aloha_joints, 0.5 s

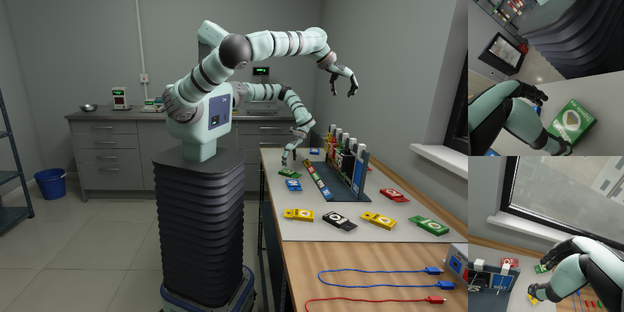R joints 123 45 -89 80 -103 70 -126, 565 12 431, 2 34 -94, 100 0 2, 34, tips 12 16 104, 18 63 105, 3 63 105. L joints 67 75 -82 114 132 -63 -55, 351 213 78, 0 7 -100, 36 93 6, 71, tips 13 2 104, 18 -81 106, 3 -81 105. Torso joints 301. Base. Camera 650 -1030 538, -41 85 -33, 90 43 0
[1.169, 1.310, -1.433, 1.996, 2.312, -1.102, -0.964, 0.88, 0.013, 0.002, 0.104, 0.018, -0.081, 0.106, 0.003, -0.081, 0.105, 2.146, 0.782, -1.557, 1.402, -1.806, 1.214, -2.206, 0.43, 0.012, 0.016, 0.104, 0.018, 0.063, 0.105, 0.003, 0.063, 0.105, 0.301, 0.000, 0.000, 0.000]

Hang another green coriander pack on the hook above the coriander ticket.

[1.073, 1.343, -1.408, 2.006, 2.299, -0.985, -1.034, 0.88, 0.013, 0.002, 0.104, 0.018, -0.081, 0.105, 0.003, -0.081, 0.105, 2.145, 0.782, -1.557, 1.401, -1.806, 1.214, -2.207, 0.43, 0.012, 0.016, 0.104, 0.018, 0.062, 0.105, 0.003, 0.063, 0.105, 0.301, 0.000, 0.000, 0.000]
